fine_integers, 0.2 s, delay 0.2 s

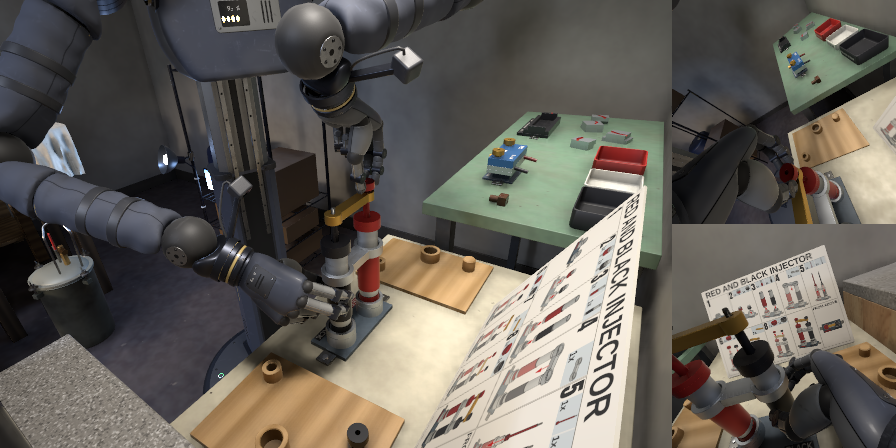R 462 -41 105, -3 82 -57, 100 4 0, 30, tips 15 25 124, 24 70 125, 6 70 125, -10 43 56, -22 42 51. L 427 41 255, 0 1 -100, 57 -82 0, 19, tips 15 -31 124, 24 -64 125, 6 -65 125, -10 -43 56, -22 -42 51. Base. Camera 883 -253 475, -78 41 -47, 49 87 -6
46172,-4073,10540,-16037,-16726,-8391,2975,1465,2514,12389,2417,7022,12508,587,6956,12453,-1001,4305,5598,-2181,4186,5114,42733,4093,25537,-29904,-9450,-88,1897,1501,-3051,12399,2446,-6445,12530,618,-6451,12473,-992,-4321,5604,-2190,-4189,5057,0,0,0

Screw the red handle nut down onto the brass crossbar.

46181,-4063,10181,-16065,-16728,-8348,1511,1659,5835,11180,2152,5095,11912,540,5443,11927,-992,4264,5597,-2118,4101,5166,42906,4175,25629,-25265,-18638,-44,3010,1474,-2366,12416,2466,-7087,12537,619,-7010,12501,-992,-4221,5704,-2190,-4189,5157,-1,1,1
